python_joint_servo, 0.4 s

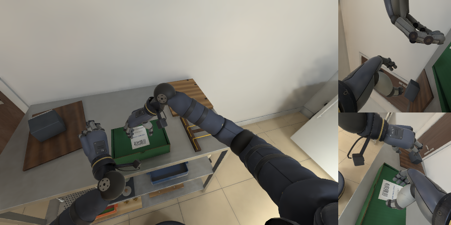R joints 52 16 -53 97 68 -80 -25, 481 49 133, 3 0 -100, 5 100 0, 62, tips 14 9 125, 21 86 126, 4 85 126, -12 84 122, -28 88 109. L joints 7 30 -48 130 -66 -86 42, 473 228 173, 61 64 -46, -66 10 -74, 60, tips 15 -9 124, 24 -84 126, 6 -85 125, -10 -40 66, -22 -39 59. Torso joints 797. Base. Head -9 46. Camera 130 -12 610, 69 -11 -72, -16 -99 0
right.servo_j([0.911, 0.277, -0.920, 1.699, 1.190, -1.402, -0.434])
right.gripper.move(0.062)
right.move_thumb(0.014, 0.009, 0.125)
right.move_index(0.021, 0.086, 0.126)
right.move_middle(0.004, 0.085, 0.126)
right.move_ring(-0.012, 0.084, 0.122)
right.move_little(-0.028, 0.088, 0.109)
left.servo_j([0.130, 0.530, -0.846, 2.265, -1.159, -1.499, 0.739])
left.gripper.move(0.060)
left.move_thumb(0.015, -0.009, 0.124)
left.move_index(0.024, -0.084, 0.126)
left.move_middle(0.006, -0.085, 0.125)
left.move_ring(-0.010, -0.040, 0.066)
left.move_little(-0.022, -0.039, 0.059)
torso.move(0.797)
base.move(0.000, 0.000, 0.000)
head.move(-0.164, 0.799)

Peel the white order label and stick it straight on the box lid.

right.servo_j([0.921, 0.482, -0.808, 1.829, 1.256, -1.442, -0.481])
right.gripper.move(0.071)
right.move_thumb(0.015, 0.004, 0.124)
right.move_index(0.021, 0.089, 0.126)
right.move_middle(0.004, 0.089, 0.126)
right.move_ring(-0.012, 0.090, 0.122)
right.move_little(-0.028, 0.092, 0.108)
left.servo_j([0.128, 0.532, -0.845, 2.266, -1.159, -1.498, 0.741])
left.move_thumb(0.014, -0.009, 0.124)
left.move_index(0.023, -0.083, 0.126)
left.move_middle(0.006, -0.084, 0.126)
left.move_ring(-0.010, -0.040, 0.065)
left.move_little(-0.021, -0.039, 0.059)
head.move(-0.162, 0.799)
